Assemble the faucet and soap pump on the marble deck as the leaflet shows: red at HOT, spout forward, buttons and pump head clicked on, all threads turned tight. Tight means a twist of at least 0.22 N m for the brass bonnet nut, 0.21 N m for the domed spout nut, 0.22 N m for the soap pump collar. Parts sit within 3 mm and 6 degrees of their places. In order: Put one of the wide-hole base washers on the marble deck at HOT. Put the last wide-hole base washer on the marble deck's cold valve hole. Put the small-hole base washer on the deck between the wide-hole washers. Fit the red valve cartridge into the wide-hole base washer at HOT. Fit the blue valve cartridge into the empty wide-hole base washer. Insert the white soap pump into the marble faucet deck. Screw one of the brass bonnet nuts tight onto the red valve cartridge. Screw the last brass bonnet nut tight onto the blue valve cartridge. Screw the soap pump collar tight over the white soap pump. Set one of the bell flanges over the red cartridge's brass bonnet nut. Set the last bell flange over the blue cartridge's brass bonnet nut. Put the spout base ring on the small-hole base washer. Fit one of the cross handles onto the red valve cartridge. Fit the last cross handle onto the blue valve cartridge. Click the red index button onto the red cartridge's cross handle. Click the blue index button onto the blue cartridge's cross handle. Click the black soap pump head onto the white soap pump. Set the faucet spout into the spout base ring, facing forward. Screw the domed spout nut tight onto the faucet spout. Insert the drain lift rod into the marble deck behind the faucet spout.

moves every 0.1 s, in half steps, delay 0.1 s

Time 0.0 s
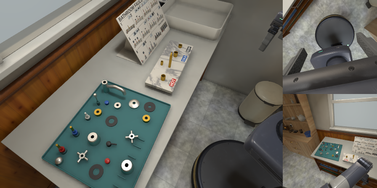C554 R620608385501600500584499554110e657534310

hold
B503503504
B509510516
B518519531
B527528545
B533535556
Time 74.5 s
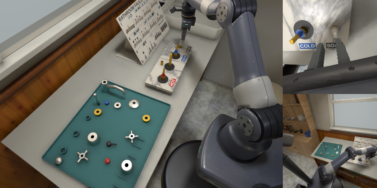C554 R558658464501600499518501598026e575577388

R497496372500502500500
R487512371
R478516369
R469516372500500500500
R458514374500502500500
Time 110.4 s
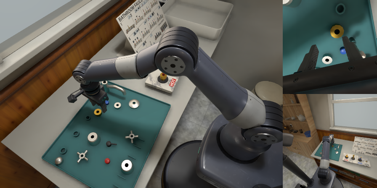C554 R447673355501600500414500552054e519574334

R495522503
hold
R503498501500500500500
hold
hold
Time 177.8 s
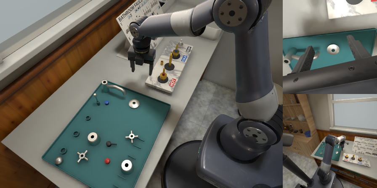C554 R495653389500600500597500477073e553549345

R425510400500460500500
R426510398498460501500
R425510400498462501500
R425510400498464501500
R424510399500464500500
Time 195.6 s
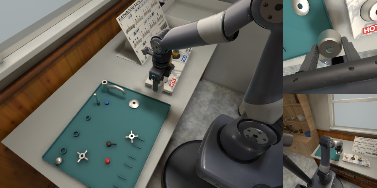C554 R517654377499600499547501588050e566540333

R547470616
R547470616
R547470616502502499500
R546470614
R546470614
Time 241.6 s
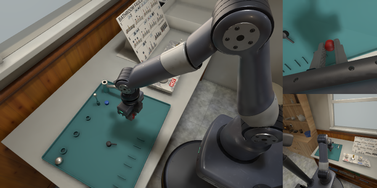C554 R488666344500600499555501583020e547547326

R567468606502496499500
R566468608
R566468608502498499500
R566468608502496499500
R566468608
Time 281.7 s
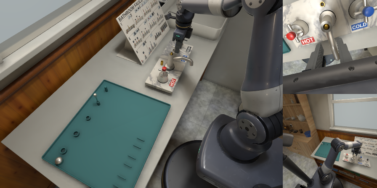C554 R543647424500600499543501590032e573547355

B502533501
R496496493502500499500 B503545501
B503550501
B502549500
R503500501 B502539500
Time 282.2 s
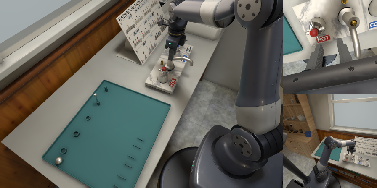C554 R532646409501600500543500590032e563547340

B501525500
hold
hold
hold
hold
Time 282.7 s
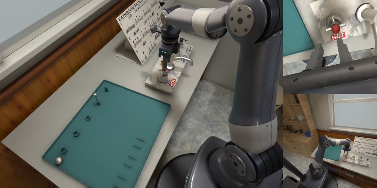C554 R526646399501600500543500590032e556547330

hold
hold
hold
R486502485
R468506470
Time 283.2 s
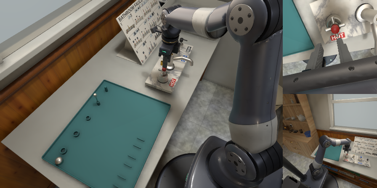C554 R526646399501600500543500590032e556547330

R444508449
R424512434500502500507
R413516424
R411516420500502500500
R408514419498502501500
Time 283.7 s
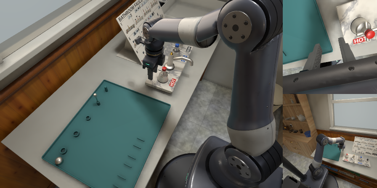C554 R507650382501600500544499590039e550546324

R407514418498502501500
R407516418498504501500
R410516418
R408516419499502503500
R409514421499502503500
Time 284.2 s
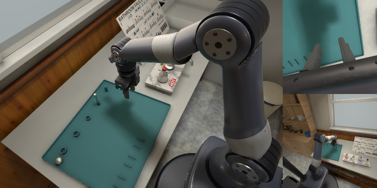C554 R482654360501600500546500589039e539547317

R408516419500504500500
R408516419
R408514419499502503500
R409514421499502503500
R409514421498502501500
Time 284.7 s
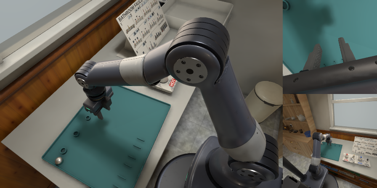C554 R456659338500600500549499587039e524553310

R409516421498502501500
R408516419
R407514420499502503500
R408514422499504503500
R410516423
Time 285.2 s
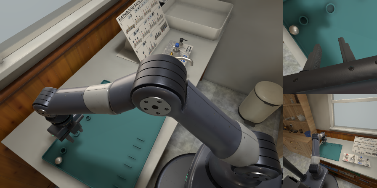C554 R430664315500600500551500586039e508566301

R418526428500502500500
R428538438
R456542461
R485536486
R500520500
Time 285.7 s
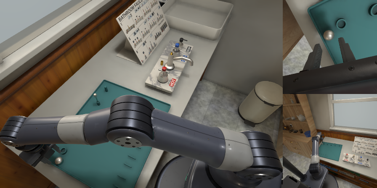C554 R412673300501600500552499585039e493586293

R503506501
hold
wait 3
R502496503
hold
R502496503
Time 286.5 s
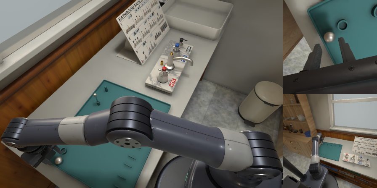C554 R412675300500600500552500585039e492587293

hold
hold
R504512500
R503528498
R502538499
R502540499
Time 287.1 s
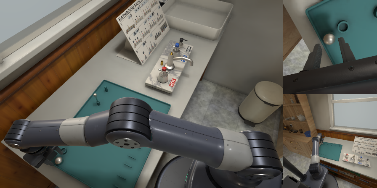C554 R412679300500600500552500585039e492589293

R503530501
R504520500
R503508501
hold
hold
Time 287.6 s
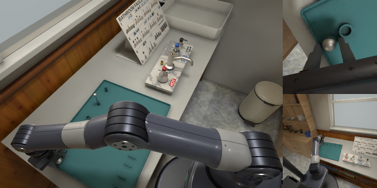C554 R412685300500600500552500585039e491592294

hold
R503498501500500500461
hold
hold
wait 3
R504486502
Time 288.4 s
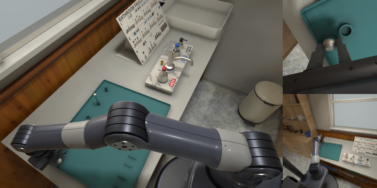C554 R412685300501600500552500585029e490592294

R509468507
R526454524
R554450552
R574454575
R586462586
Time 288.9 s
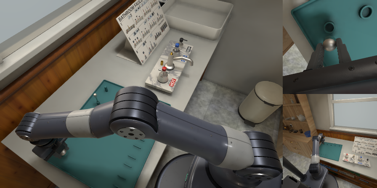C554 R420676308500600500552500585029e495582296

R590470589500500500500
R590472589
R590472589
R591470591
R590472589
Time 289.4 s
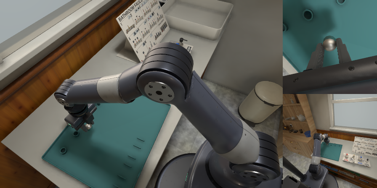C554 R444668332500600500552500586029e511564308

R590472589
R590472589
R590470589
R590472589502498499500
R587472588
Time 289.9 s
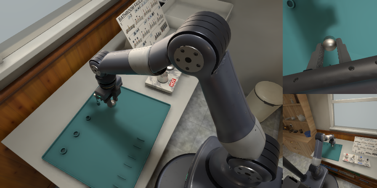C554 R468660357500600500552500586029e526555317

R587472588
R588472590
R587472588
R588472590
R588470590
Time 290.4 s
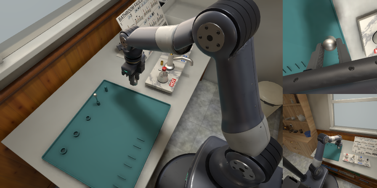C554 R491653381500600500551500586029e539551325

R588470590500498500500
R588472590
R588472590
R587472588
R587472588502500499500
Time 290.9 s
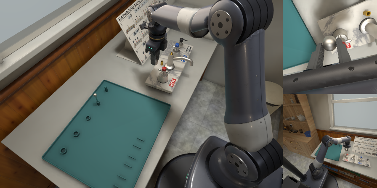C554 R516646406500600499550501587029e550552335

R586480586
R582488584
R563506563
R535524535
R512526512
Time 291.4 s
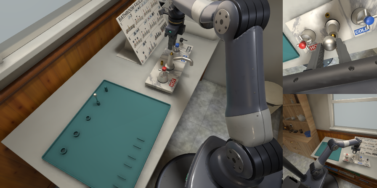C554 R536644427500600499550501586029e558560348

R503512501
hold
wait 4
R498500497
R497500495
R500498496
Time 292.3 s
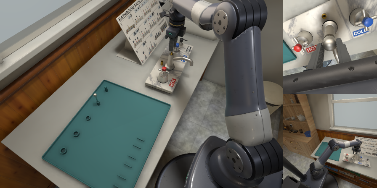C554 R536647428500600500550500586029e558561350

hold
hold
hold
R503500498
R505504497
R505508497
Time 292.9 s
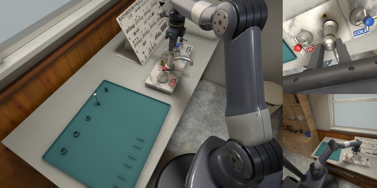C554 R536647427500600500550500586029e558561349

R502508499
R502508499
R501508497
R501510497
R499510498
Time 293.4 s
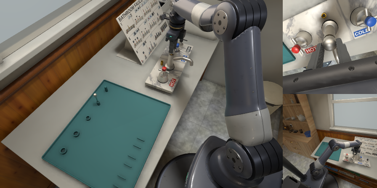C554 R537650427500600500550500586029e558561350

R500510500
R502506499
hold
hold
R502502499500544500500
R502502499500590500500
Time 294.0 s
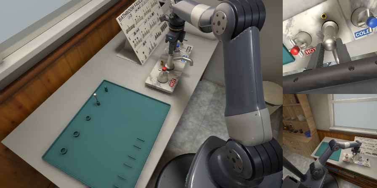C554 R537652427500600499550500586029e558562350

R502502499500608500500
R502502499500610500500
R502502499500610500500
R502502499500610500500
R502502499500610500500
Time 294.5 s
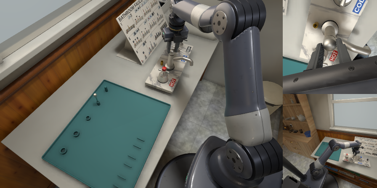C554 R537652427500600500599500511029e558562350

R503502501500610500500
R503502501498610501500
R503502501498608501500
R504502500500608500500
R504502500499610498500
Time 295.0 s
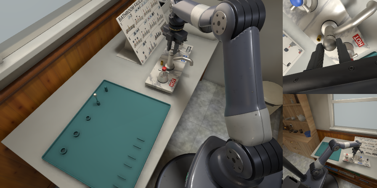C554 R536652427500600500561500421029e558562350

R504502500499612498500
R503502498500612500500
R503502498500610500500
R503502498499610498500
R503502498497608499500
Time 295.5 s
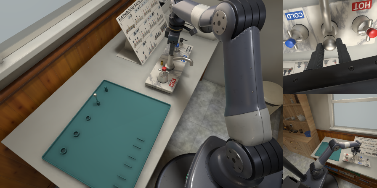C554 R536652427499600500463500407029e558562350

R503502498498602501510
R503502498500564500500
R503500498500524500500
R501498497
R501498497500492500500
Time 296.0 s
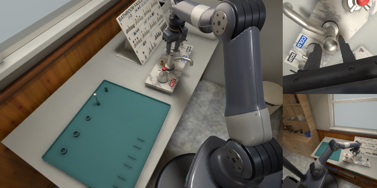C554 R537653427500600500412500452039e558562350

R499500498500450500500
R500500500500406500500
R502500499502386499500
R501500497502384499500
R501500497500382500500
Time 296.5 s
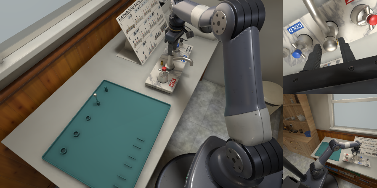C554 R537653427500600500453500412039e558562351

R499500498500382500500
R502500499500384500500
R501500497500384500500
R502502499500384500500
R501502497502384499500
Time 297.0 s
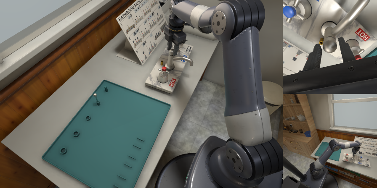C554 R537653427500600500558500419039e558562351

R501500497503382501500
R501498497500382500500
R502500499500384500500
R500502500500384500500
R502500499500382500500
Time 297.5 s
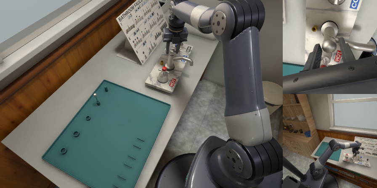C554 R537654427500600500599500515039e558562351

R502500499502382499500
R501500497502384499500
R499500498500382500500
R500500500500382500500
R502500499500384500500
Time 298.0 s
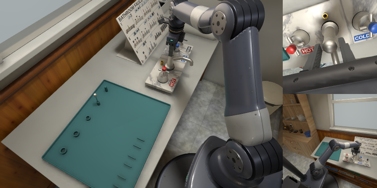C554 R537654427500600500530500595039e558563351

R501500497500384500500
R501500497503384501500
R501500497503382501500
R502500499500382500500
R500502500500382500500
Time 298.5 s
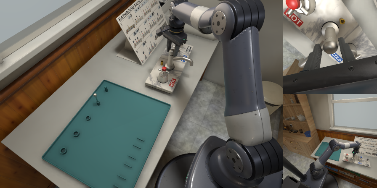C554 R537654427500600500428500570039e558562351

R500500500502390499461
R501498497502432499500
hold
hold
R502498499500500500500
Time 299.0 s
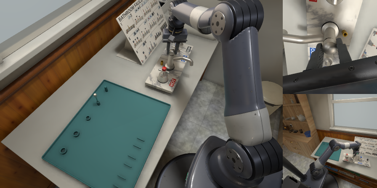C554 R537655427501600500400501502030e558563351

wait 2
R502500499500550500500
R502500499498598501500
R502500499498616501500
R502500499500616500500
R502500499500618500500
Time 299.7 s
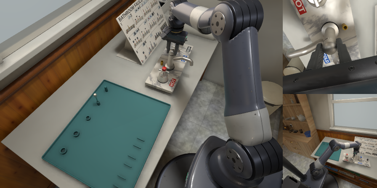C554 R537655427500600500418500557029e558563351

R503500498500618500500
R503500498500616500500
R503500498500616500500
R503500498500616500500
R503500498498618501500
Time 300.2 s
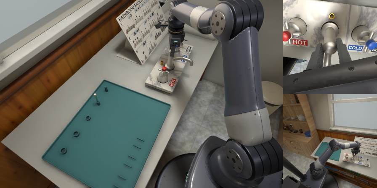C554 R536655427500600500514500599029e558563351

R503500498498618501500
R503500498498618501500
R503500498498616501500
R503500498498616501500
R503500498498618501500
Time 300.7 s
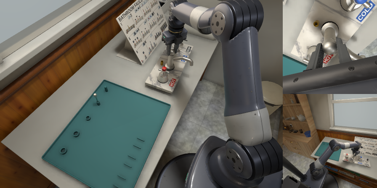C554 R537655427500600500595500532029e558563351

R503500498500618500500
R503500498500618500500
R503500498498618501500
R503500498498618501500
R503500498500618500500
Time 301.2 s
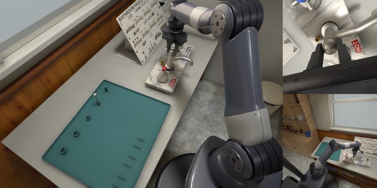C554 R537655427500600500571500429029e558563351

R503500498500618500500
R503500498500618500500
R503500498500618500500
R503500498498618501500
R503500498498618501500
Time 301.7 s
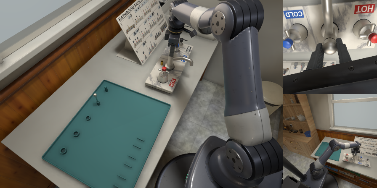C554 R537655427500600500468500405029e558563351

R503500498498608501510
R503500498500566500509
R501498497500526500500
hold
R499498498500492500500
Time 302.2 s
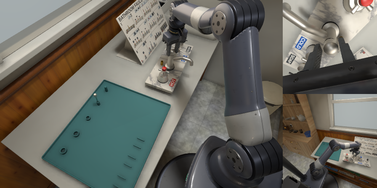C554 R537655427500600501412500453038e558563351

R502500499500450500500
R502500499500406500500
R501498497500386500500
R501498497500382500500
R500498500502382499500
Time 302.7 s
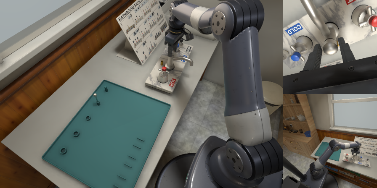C554 R537655427500600500452500412038e558563351

R500498500502384499500
R501498497500384500500
R501498497500382500500
R502500499500382500500
R502500499500382500500
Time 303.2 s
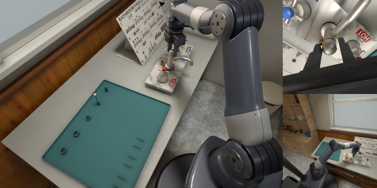C554 R537655427500600500557500418038e558563351

R502498499500384500500
R500498500501384502500
R500498500501384502500
R502498499502382499500
R501498497502382499500
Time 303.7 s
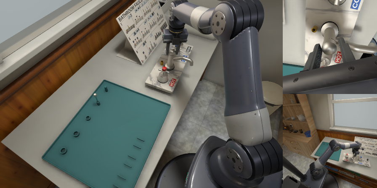C554 R537655427500600500599500515038e558563351

R499498498502382499500
R501500497500382500500
R501500497500384500500
R502498499502384499500
R500498500502384499500
